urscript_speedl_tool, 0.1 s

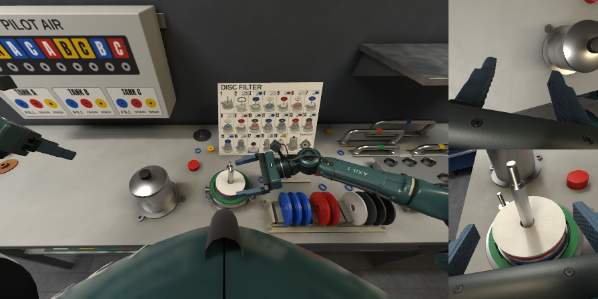R 50 449 299, -92 39 0, 0 -1 100, 108. L -398 290 270, 17 91 38, 91 0 -42, 61. Base. Head 0 47. Camera 560, 0 73 68, 100 0 0

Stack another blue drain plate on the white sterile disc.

speedl(in_tool([-0.001, -0.058, -0.103, 0.00, -1.00, -0.03]), a=5) # right
rq_move(4) # right
speedl(in_tool([0.000, 0.000, 0.000, 0.00, 0.00, 0.00]), a=5) # left
rq_move(115) # left
set_base([0.000, 0.000, 0.00])
set_head([0.00, 0.00])
